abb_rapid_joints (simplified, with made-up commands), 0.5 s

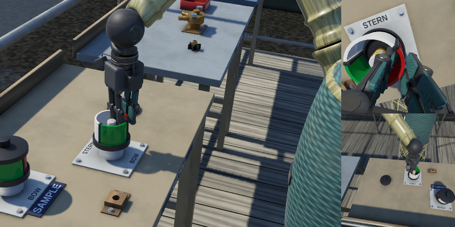R joints 146 18 39 115 138 55 91, 623 -43 105, 0 0 -100, -58 -81 0, 21. Torso joints 492. Camera 272 935 722, 20 -84 -50, -96 -27 8
MoveAbsJ [146.4,18.3,38.7,115.0,137.6,54.8,90.9], v10, fine, tool0;
g_MoveTo 20.6;
Set_torso [492.3];

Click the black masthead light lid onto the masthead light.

MoveAbsJ [149.4,20.8,39.6,114.5,137.5,57.8,88.4], v100, fine, tool0;
